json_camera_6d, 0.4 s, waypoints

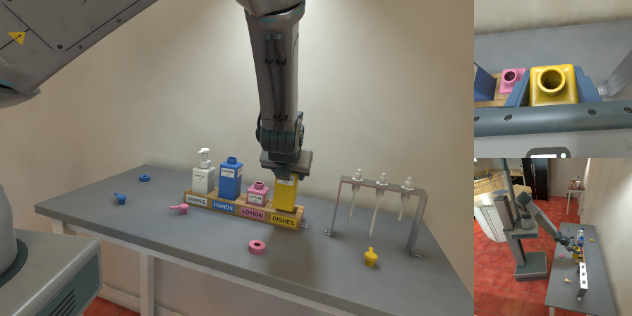R 135 39 717, 23 38 90, 93 17 -31, 54. Base. Camera 367, 8 -96 -26
{"arm": {"position": [0.135, 0.039, 0.717], "rotation": [0.268, -0.912, 0.312, 0.935, 0.168, -0.313], "gripper": 0.054}, "base": [0.000, 0.000, 0.000]}

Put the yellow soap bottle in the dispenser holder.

{"arm": {"position": [0.153, 0.038, 0.763], "rotation": [0.259, -0.910, 0.322, 0.936, 0.155, -0.315], "gripper": 0.044}, "base": [0.000, 0.000, 0.000]}
